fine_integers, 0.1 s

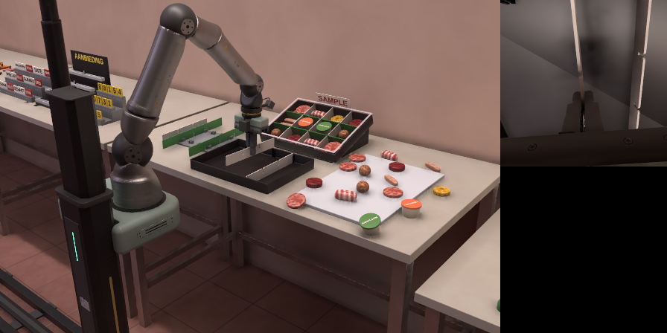R 451 -79 67, -4 0 -100, 5 -100 0, 2. Base. Camera -832 -1302 762, 66 64 -39, 68 -73 -3
45056,-7924,6707,31386,723,-691,236,0,0,0

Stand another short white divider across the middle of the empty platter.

45174,-7846,6607,31388,717,-690,17,1,-1,0
